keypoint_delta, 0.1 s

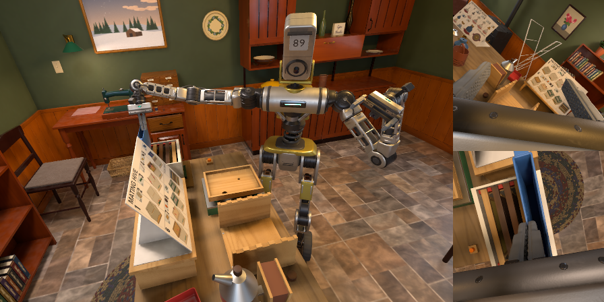R -446 507 1122, 8 93 -37, -98 0 -21, 2. L 455 338 753, -77 7 -64, -61 -39 69, 110. Base. Camera 826, -3 51 86, 100 5 0

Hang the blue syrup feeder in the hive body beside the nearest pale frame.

R500522500496500499504500501 L500500500 B500500500
